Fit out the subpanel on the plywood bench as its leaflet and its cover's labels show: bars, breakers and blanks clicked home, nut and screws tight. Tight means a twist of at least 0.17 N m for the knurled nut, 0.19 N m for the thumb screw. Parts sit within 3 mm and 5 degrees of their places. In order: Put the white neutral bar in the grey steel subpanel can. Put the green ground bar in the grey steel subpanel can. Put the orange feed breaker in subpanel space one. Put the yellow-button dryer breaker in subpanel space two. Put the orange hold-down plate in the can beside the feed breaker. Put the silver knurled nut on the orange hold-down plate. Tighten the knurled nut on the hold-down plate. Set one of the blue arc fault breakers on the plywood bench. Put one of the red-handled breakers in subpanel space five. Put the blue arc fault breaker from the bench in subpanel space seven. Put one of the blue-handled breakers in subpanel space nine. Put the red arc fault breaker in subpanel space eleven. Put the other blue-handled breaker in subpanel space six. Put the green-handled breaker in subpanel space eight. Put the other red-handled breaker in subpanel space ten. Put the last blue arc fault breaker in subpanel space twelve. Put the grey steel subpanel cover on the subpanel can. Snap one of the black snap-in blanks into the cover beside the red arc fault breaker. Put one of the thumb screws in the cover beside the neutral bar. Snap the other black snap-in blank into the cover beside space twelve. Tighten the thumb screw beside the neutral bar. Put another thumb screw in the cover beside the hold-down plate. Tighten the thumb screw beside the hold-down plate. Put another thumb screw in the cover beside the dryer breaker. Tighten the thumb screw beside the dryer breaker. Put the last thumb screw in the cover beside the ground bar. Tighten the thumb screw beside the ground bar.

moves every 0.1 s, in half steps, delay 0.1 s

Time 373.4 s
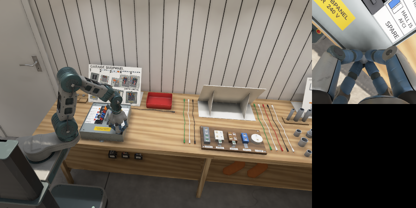C541 R446764491500600500598500478014t500483658i516500658m500516658r483500658e402648465

R500506500500614500500
R502506501500614500500r503500499e498502512
R500506503500614500500i499500500
R502506501500616500500
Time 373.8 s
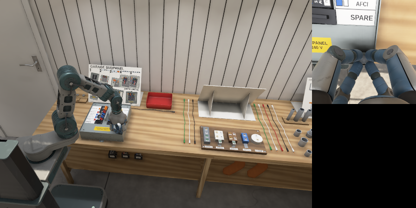C541 R446764491500600500550500413014t500484658i517500657m500517658r483500658e401648468

R500506503500616500500
R500506503500614500500
R500506500500606500500t500501500
R500506500500568500500m500499500r503500498
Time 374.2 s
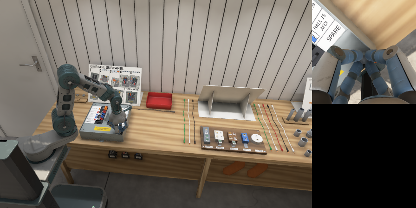C541 R446764491500600500470500405014t500484658i517500657m500517658r483500658e399649471

R500506503500528500500
hold
Rr503500499
R500504500t500498500i501500500m500501500r501500499
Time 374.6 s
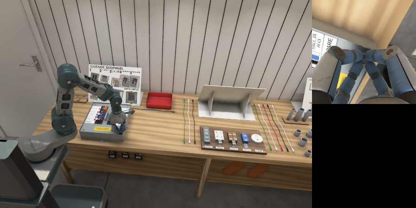C541 R446764491500600500451500413014t500484658i517500658m500517658r483500657e398649471

R500498500t500497500i502500500r500500499
R499490502500494500500t500500499i499500500m500499500r503500499
R499490502500454500500m500498499
R500496500500412500500t500502500r501500501e508498483
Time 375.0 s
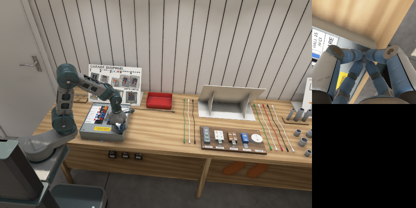C541 R446762492500600500464500407015t500483657i517500658m500517658r485500656e397648471

R501500498500392500500m500499500r499500501
R501500498500388500500
R499500502500388500500
R499500502500388500500r499500500
